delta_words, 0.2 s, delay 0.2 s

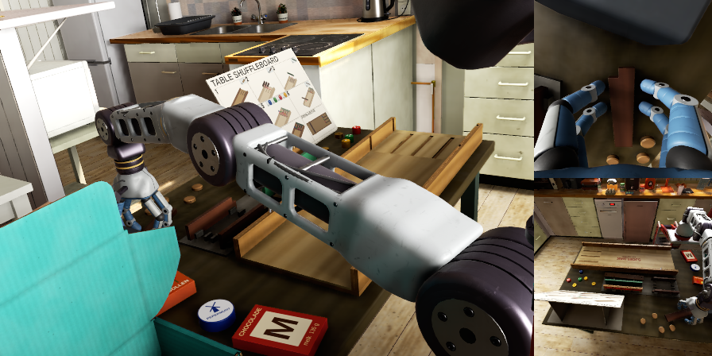R -336 528 1019, 0 100 0, -96 0 27, 49, tips 18 -32 147, 18 33 146, -18 32 146, -18 -33 147. Base. Camera 543, -5 39 92, 99 12 0

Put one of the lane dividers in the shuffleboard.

R down 1 tipaway 0 close 13t500508500i500494500m500495500r500506500
